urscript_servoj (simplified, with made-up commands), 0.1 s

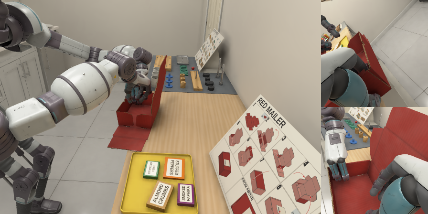R joints 91 47 -61 106 84 -63 17, 704 -68 997, -21 25 -94, 75 67 1, 30, tips 21 33 153, 29 83 155, 5 83 155. L joints 73 44 -45 99 94 -75 -63, 691 134 884, 13 -12 -98, 17 98 -10, 4, tips 22 -51 151, 30 -75 153, 6 -75 154. Torso joints 442. Base. Camera 847 -1011 1460, -3 88 -47, 100 4 3
right: servoj([1.5820, 0.8195, -1.0604, 1.8570, 1.4703, -1.1012, 0.2901])
right: rq_move(191)
right: set_thumb([0.021, 0.033, 0.153])
right: set_index([0.029, 0.083, 0.155])
right: set_middle([0.005, 0.083, 0.155])
left: servoj([1.2656, 0.7620, -0.7936, 1.7337, 1.6345, -1.3099, -1.0971])
left: rq_move(247)
left: set_thumb([0.022, -0.051, 0.151])
left: set_index([0.030, -0.075, 0.153])
left: set_middle([0.006, -0.075, 0.154])
set_torso([0.442])
set_base([0.000, 0.000, 0.0000])

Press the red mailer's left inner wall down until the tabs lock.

right: servoj([1.5171, 0.9094, -1.0237, 1.9122, 1.4532, -1.0408, 0.4924])
right: rq_move(190)
right: set_thumb([0.022, 0.032, 0.153])
right: set_index([0.030, 0.084, 0.155])
left: servoj([1.2649, 0.7615, -0.7947, 1.7318, 1.6336, -1.3101, -1.0981])
left: rq_move(255)
left: set_thumb([0.024, -0.068, 0.144])
left: set_index([0.030, -0.064, 0.149])
left: set_middle([0.006, -0.068, 0.151])
set_base([0.000, 0.000, -0.0001])
